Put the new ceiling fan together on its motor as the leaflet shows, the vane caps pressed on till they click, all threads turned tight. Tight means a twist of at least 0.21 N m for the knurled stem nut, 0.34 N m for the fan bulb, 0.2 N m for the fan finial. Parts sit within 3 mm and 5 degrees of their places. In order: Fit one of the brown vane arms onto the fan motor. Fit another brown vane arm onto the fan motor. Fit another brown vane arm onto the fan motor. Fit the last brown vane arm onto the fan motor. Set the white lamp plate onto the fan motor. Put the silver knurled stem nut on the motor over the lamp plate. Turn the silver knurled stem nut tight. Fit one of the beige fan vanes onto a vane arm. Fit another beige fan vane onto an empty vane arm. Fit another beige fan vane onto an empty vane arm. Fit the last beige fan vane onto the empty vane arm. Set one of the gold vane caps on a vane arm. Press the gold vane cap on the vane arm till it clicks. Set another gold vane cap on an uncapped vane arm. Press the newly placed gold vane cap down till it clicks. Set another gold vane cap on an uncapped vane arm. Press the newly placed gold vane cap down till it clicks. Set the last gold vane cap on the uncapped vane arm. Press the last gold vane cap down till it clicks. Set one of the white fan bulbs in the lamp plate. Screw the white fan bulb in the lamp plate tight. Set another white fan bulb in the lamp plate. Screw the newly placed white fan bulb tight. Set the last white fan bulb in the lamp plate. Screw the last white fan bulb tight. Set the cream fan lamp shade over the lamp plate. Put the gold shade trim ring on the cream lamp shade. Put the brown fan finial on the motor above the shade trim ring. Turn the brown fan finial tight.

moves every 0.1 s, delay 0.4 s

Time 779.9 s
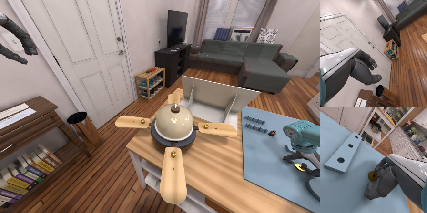C540 R661634303501600500568500427027t516518606i516576607m506543574e629550260 L403519332498594534505534406026t515474624i521432625m505432625e370524245 E500539

hold
R500500500
Rt500502500i500498500
Rt501505500i501495500
hold
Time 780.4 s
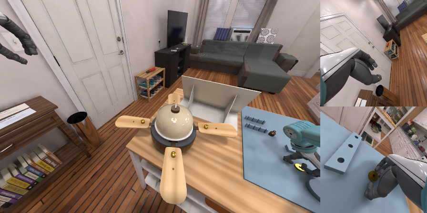C540 R661634303501600500569500427027t516518606i516576608m506543574e629550260 L403519332498594534505534406026t515474624i521432625m505432625e369524245 E500539

Ri501495500
Rt500502500i500495500
Ri500495500
Rt500501500i500495500
Rt501503500i501495500
Rt500501500i500499500
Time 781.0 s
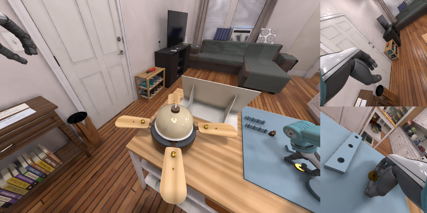C540 R661634303501600500569500427020t517522606i517570608m506543574e629550260 L403519332498594534505534406026t515474624i521432625m505432625e369524245 E500539

R500501500t500502499i500498499
Rt500504499i501496498m500500497
Rt500506498i501494497
R500501500m500500497
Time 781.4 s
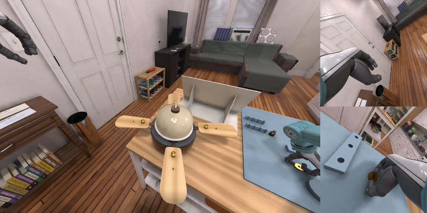C540 R661634303501600500569500427016t517524607i518566608m506543574e629550260 L403519332498594534505534406026t515474624i521432625m505432625e369524245 E500539

R500502500t500506498i501492497m500500497
Rm500500497
Rm500500497
R500501500m500500497
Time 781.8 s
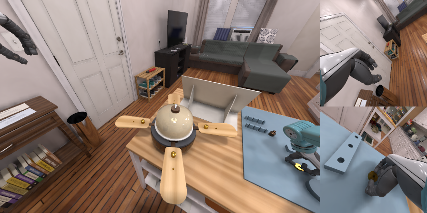C540 R661634303501600500569500427015t517525606i518566607m506543571e629550260 L403519332498594534505534406026t515474624i521432625m505432625e370524245 E500539

hold
Rm500500497
R500502500
hold
Rm500501498
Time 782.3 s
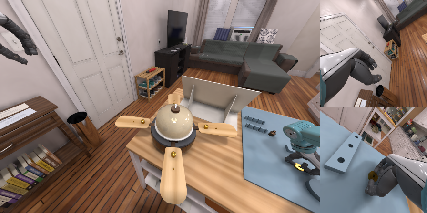C540 R661634303501600501569500427014t517526607i517566608m506543568e629550260 L403519332498594534505534406026t515474624i521432625m505432625e370524245 E500539

hold
R500501500
R499492500
R497482501500499501500
R487476508500496502500
R473475517500491504500
R461475524501487506500
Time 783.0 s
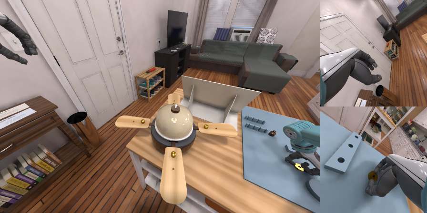C540 R661634303501600500569500427015t517526607i517566608m506544563e629550259 L403519332498594534505534406026t515474624i521432625m505432625e369524245 E500539

R454475527501485506500
R451475528501484506500
R450474528500483507500e493488515
R450473527500483507500
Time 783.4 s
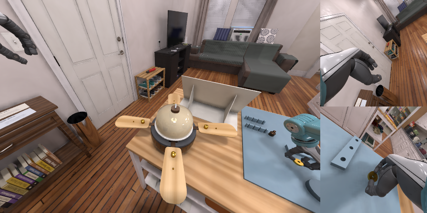C540 R652624307496600501575503434015t517526607i517566608m506544563e630546258 L403519332498594534505534406026t515474624i521432625m505432625e369524245 E500539

R450473524501483506500
R449472521501482506500
R449471520501482505500
R449470518501482505500
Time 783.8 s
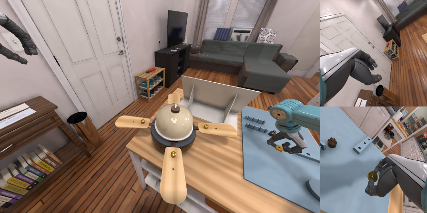C540 R631613319487599500588511454015t517526607i517566608m506544563e627542263 L403519332498594534505534406026t515474624i521432625m505432625e369524245 E500539

R448469516501482504500e486486519
R448469513501482504500e486484517
R448469511501482503500e483484519
R448468510502481503500
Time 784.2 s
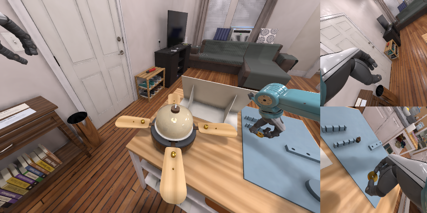C540 R609601328480598497596519478015t517526607i517566608m506544563e623538270 L403519332498594534505534406026t515474624i521432625m505432625e369524245 E500539

R448468509502480503500
R448468507502480502500e477476517
R448469505502480500500e474474517
R448469504503480499500e472469513
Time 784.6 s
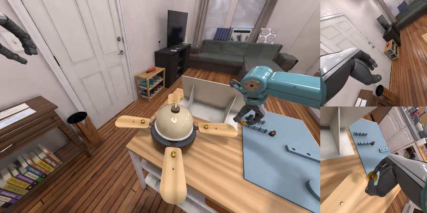C540 R589589332477597493597523502015t517526607i517566608m506544563e618532276 L403519332498594534505534406026t515474624i521432625m505432625e369524245 E500539

R447471503503479499500e470471512
R446473503503479498500e468478513
R445477504504479496500e463483515
R443483505506480495500e459486515
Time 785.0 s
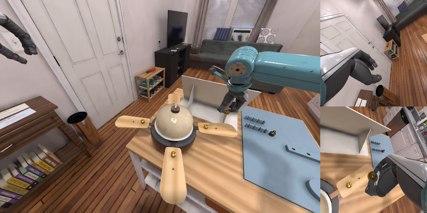C540 R564574335479597489591524535015t517526607i517566608m506544563e605521285 L403519332498594534505534406026t515474624i521432625m505432625e369524245 E500539

R442489507507481494500e455488514
R445499510507485493500e454495514
R451508513508490494500e455501513
R467516510506495496500t500506497i501493498m500501499e468505509
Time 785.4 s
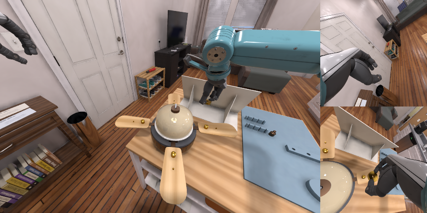C540 R541563336487599489577517562015t517526607i517566608m506544563e589512291 L403519332498594534505534406026t515474624i521432625m505432625e369524245 E500539

R484519506
R496513503
R500505500501500501500
hold
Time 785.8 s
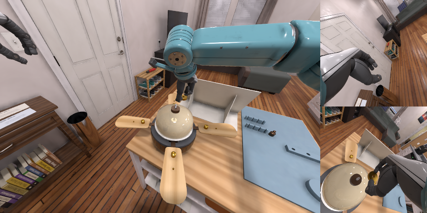C540 R519564341498600498564503577015t517526607i517566608m506544563e571511296 L403519332498594534505534406026t515474624i521432625m505432625e370524245 E500539

hold
hold
hold
R500501499501500500500
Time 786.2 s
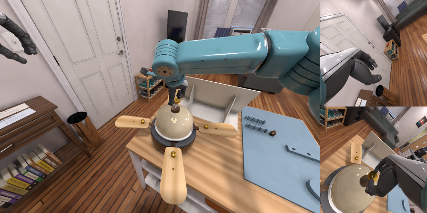C540 R517568342498600500564501577015t517526607i517566608m506545562e570513296 L403519332498594534505534406026t515474624i521432625m505432625e369524245 E500539

R501503498502500501500
R501505499
R501506499
R500506499
R500505500
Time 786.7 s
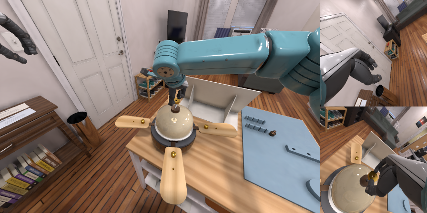C540 R517568342498600500564501577015t517526607i517566608m506545562e570513296 L403519332498594534505534406026t515474624i521432625m505432625e370524245 E500539

R500505500
R500505500
R500505500
R500505500
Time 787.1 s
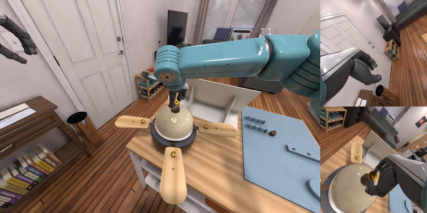C540 R517571341497600501564501577015t517526607i517566608m506545562e571514297 L403519332498594534505534406026t515474624i521432625m505432625e370524245 E500539

R500505500
R500505500
R500505500
R500506500
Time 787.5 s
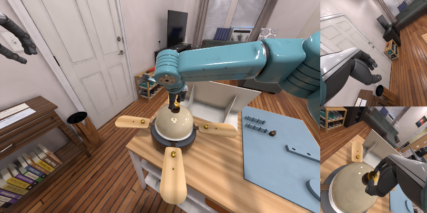C540 R517573341497600501564501577015t517526607i517566608m506545562e571515297 L403519332498594534505534406026t515474624i521432625m505432625e370524245 E500539

R500505500
R500505500
hold
R500500500
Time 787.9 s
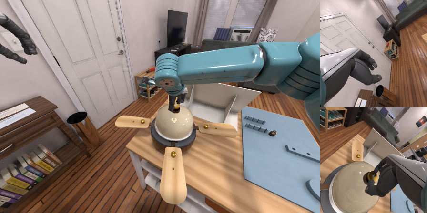C540 R517575341497600501564501577015t517526607i517566608m506545562e571516298 L403519332498594534505534406026t515474624i521432625m505432625e370524245 E500539

hold
hold
hold
hold
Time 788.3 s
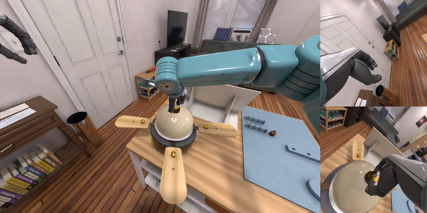C540 R517577341497600501564501577015t517526607i517566608m506545562e571517298 L403519332498594534505534406026t515474624i521432625m505432625e370524245 E500539

hold
Rt500504498i501493497
Rt500502499i501497499
Rt500499500i500501500
hold
Rt500498500i500502500
Rt500497500i500502500
Rt499495500i499505500m500500501
Rt499493500i498508499m500499505
Rt500496500i499508499m500499506
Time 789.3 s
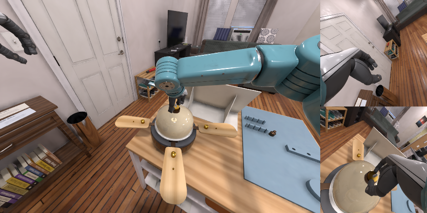C540 R517577341497600501564501577016t517525607i517568609m506545562e571517298 L403519332498594534505534406026t515474624i521432625m505432625e370524245 E500539

Ri500504499m500500506
R500499500i500500499m500500506
R500493500i500498500m500500505
R500486500m500499505
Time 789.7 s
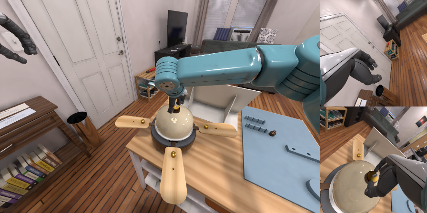C540 R517577341497600501564501577025t516519607i516574608m506545565e571517298 L403519332498594534505534406026t515474624i521432625m505432625e370524245 E500539

R500482500
R500483500
R500490500
hold
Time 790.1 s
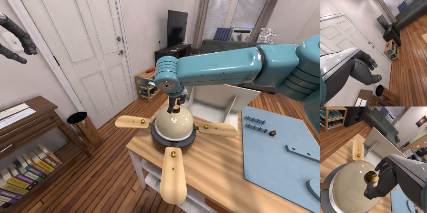C540 R517575341497600502564501577026t517519607i516575607m506544572e571516297 L403519332498594534505534406026t515474624i521432625m505432625e370524245 E500539

R500500500
hold
hold
Rt500499504i500503506m500500504
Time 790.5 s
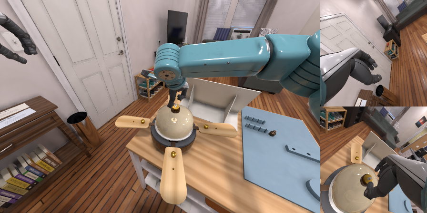C540 R517569341497600501564501577026t517519607i516575607m506544574e571514297 L403519332498594534505534406026t515474624i521432625m505432625e369524245 E500539

R500500500t502491512i500513514m499505522
Rt500481517i502524517m498528544
Rt498473513i504526510m498552545
Rt498478505i505517503m499553529
Ri504507499m500539509
Rt499494499m500520501
hold
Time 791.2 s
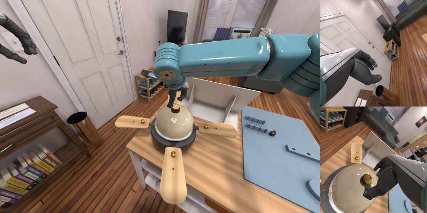C540 R517569341497600501564501577053t518506621i517594624m505555607e571514297 L403519332498594534505534406026t515474624i521432625m505432625e370524245 E500539

hold
hold
Rm500500499
hold
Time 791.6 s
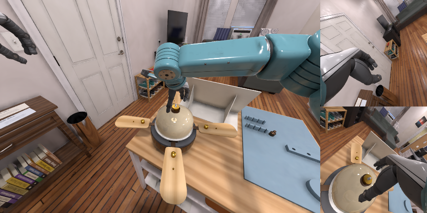C540 R517569341497600501564501577096t516489623i521605624m504603626e571514297 L403519332498594534505534406026t515474624i521432625m505432625e370524245 E500539

hold
R510500500t500508501i500492501m500497500
R522500501t500514501i500487501m500491500
R539500501500501500500t500516501i500485501m500487500e535499491
R553500502t500514500i500487500m500487500e544499486
R562500502500502500500t500513500i500487500m500488500e551502481
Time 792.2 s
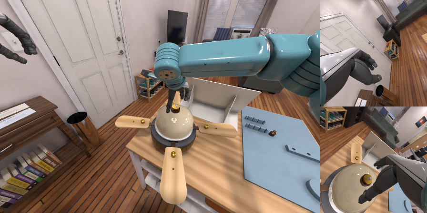C540 R519569341497600501564501577096t515489623i521604624m504606625e573514296 L403519332498594534505534406026t515474624i521432625m505432625e370524245 E500539

R566500502t500514500i500488500m500488500e552506477
R567500502499502499500t500514500i500488500m500488500e549507474
R568500501i500495500m500488500e545508471
R567500502500502499500t500503500i500495500m500489500e543510468
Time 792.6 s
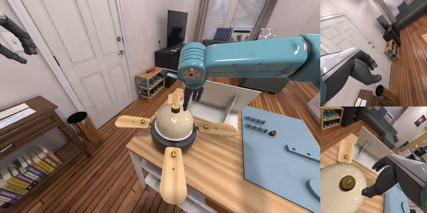C540 R539569342497600502565501576066t515507624i521586625m504591625e591514291 L403519332498594534505534406026t515474624i521432625m505432625e370524245 E500539

R567501502t500501500i500496500m500495500e538513468
R567503502500502499500t500498500i500499500m500501500e534515468
R566507502t500504500i500497500m500500499e529515469
R564515502500502499500t500501500i500499500m500498500e524516472
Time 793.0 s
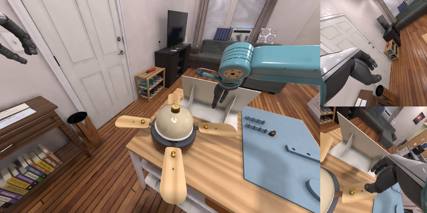C540 R568569343498600501567501575041t515520624i521576625m504576625e611518279 L403519332498594534505534406026t515474624i521432625m505432625e369524245 E500539

R563522502t500502500i500498500m500499500
R561527502500502500500t500506499i500495499m500497500
R560530501500502500500t500501500i500499500m500501500
R559531502500502499500t500499500i500501500m500499500
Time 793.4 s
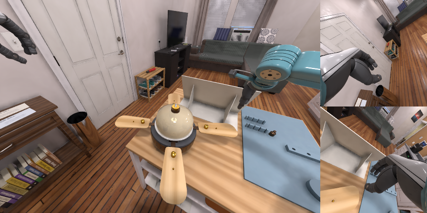C540 R596573344499600501568500573038t515521624i521572625m504575625e624525266 L403519332498594534505534406026t515474624i521432625m505432625e369524245 E500539

R559531502
R559531502500501499500e504509494
R560531502500502499500
R559530502
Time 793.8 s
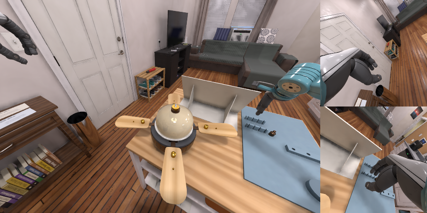C540 R622585345499600500570501571034t515523624i521570625m504574625e630533258 L403519332498594534505534406026t515474624i521432625m505432625e369524245 E500539

R558530502501502500500
R553528502
R544526503500501499500
R527525502500501499500
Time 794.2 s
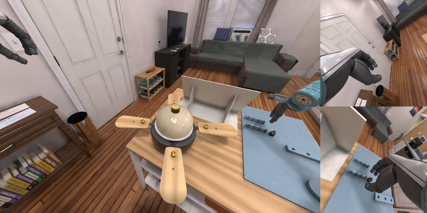C540 R648599346499600500572501570037t515521624i521572625m504573625e631537257 L403519332498594534505534406026t515474624i521432625m505432625e369524245 E500539

R510522502
R501513502
hold
hold
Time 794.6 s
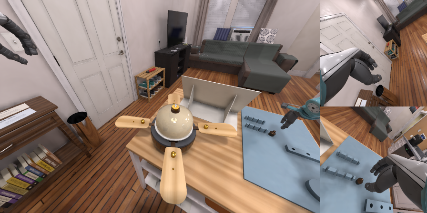C540 R667610347500600499573500568037t515521624i521572625m504573625e628543263 L403519332498594534505534406026t515474624i521432625m505432625e369524245 E500539

hold
hold
R500500500
hold
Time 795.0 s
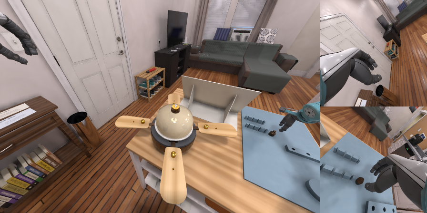C540 R667613347500600500573500568037t515521624i521572625m504573625e627544264 L403519332498594534505534406026t515474624i521432625m505432625e369524245 E500539

R499504501
R497512503e496501507
R495520505
R495527506
R497528503
R499524501
R500515501
